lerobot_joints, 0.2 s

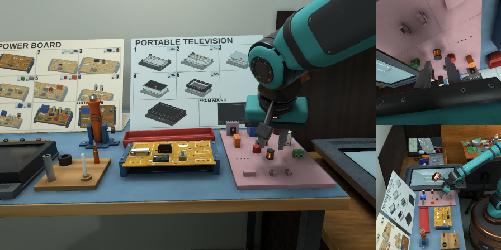R joints -11 -11 126 -24 42 48, 603 42 39, 46 -19 -87, 38 92 0, 29. Camera 59 294 283, 94 -12 -33, -13 -99 -2
{"j1.pos": -10.8, "j2.pos": -11.2, "j3.pos": 125.8, "j4.pos": -23.9, "j5.pos": 42.2, "j6.pos": 47.8, "grip.pos": 26}

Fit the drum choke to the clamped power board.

{"j1.pos": -10.9, "j2.pos": -10.6, "j3.pos": 127.0, "j4.pos": -24.8, "j5.pos": 40.6, "j6.pos": 49.1, "grip.pos": 26}
